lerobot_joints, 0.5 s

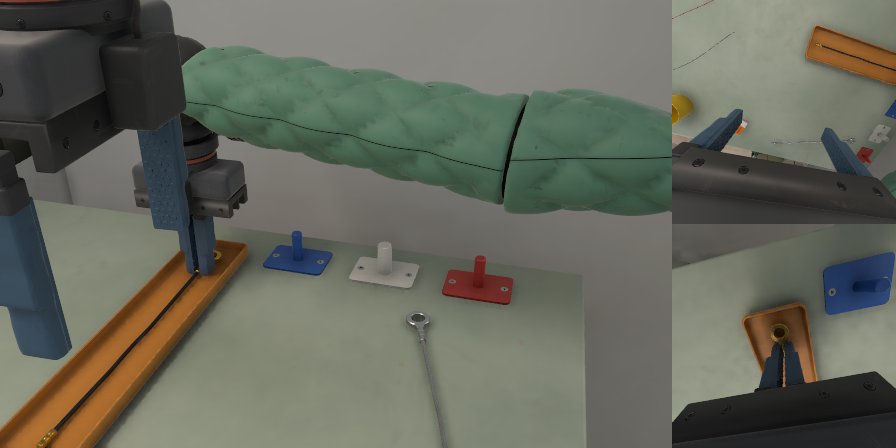R joints 27 -7 16 70 -13 -94 81, 849 -281 17, 0 0 -100, -100 4 0, 5. L joints 66 32 -87 102 68 -85 70, 719 48 227, 0 0 -100, 0 -100 0, 110. Torso joints 944. Camera 535 299 397, 23 -86 -46, -97 -24 -2
{"right_j1.pos": 27.1, "right_j2.pos": -7.0, "right_j3.pos": 15.5, "right_j4.pos": 69.8, "right_j5.pos": -12.9, "right_j6.pos": -93.7, "right_j7.pos": 80.6, "right_grip.pos": 5, "left_j1.pos": 66.2, "left_j2.pos": 32.5, "left_j3.pos": -87.0, "left_j4.pos": 102.1, "left_j5.pos": 67.9, "left_j6.pos": -84.5, "left_j7.pos": 70.2, "left_grip.pos": 100, "t1.pos": 943.8}

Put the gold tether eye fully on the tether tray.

{"right_j1.pos": 27.2, "right_j2.pos": -7.0, "right_j3.pos": 15.5, "right_j4.pos": 69.4, "right_j5.pos": -12.9, "right_j6.pos": -93.5, "right_j7.pos": 80.6, "right_grip.pos": 20, "left_j1.pos": 66.2, "left_j2.pos": 32.4, "left_j3.pos": -87.0, "left_j4.pos": 102.1, "left_j5.pos": 67.9, "left_j6.pos": -84.5, "left_j7.pos": 70.2, "left_grip.pos": 100, "t1.pos": 943.7}
